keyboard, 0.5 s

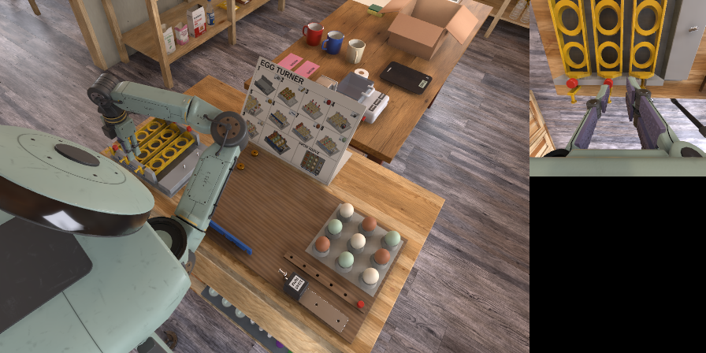R -404 871 748, 0 100 0, 82 0 -57, 27. Base. Camera 985, 3 80 60, 100 -4 0

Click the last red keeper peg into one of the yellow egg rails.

> d97 r9 s63 z3
